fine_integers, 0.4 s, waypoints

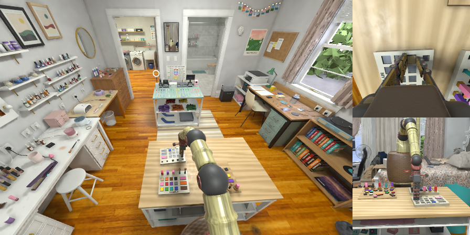R 754 -74 40, 0 0 -100, -99 13 0, 32. Base. Camera 64 169 1092, 76 -20 -61, -25 -97 0
75407,-7382,4039,20741,-23542,-15,3242,0,0,0

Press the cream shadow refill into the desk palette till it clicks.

75403,-7409,4598,20724,-23531,-40,3323,4,-5,0
